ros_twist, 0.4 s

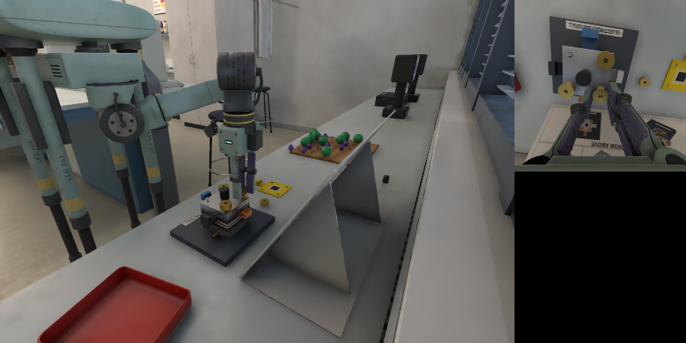R 634 25 112, 0 0 -100, -12 99 0, 24. Base. Camera 953 -372 386, -52 75 -42, 82 57 -1

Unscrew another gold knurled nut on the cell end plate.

twist: {linear: {x: 0.000, y: 0.000, z: 0.000}, angular: {x: 0.00, y: 0.00, z: 2.18}}
gripper: {position: 0.021}
cmd_vel: {linear: {x: 0.000, y: 0.000}, angular: {z: 0.000}}
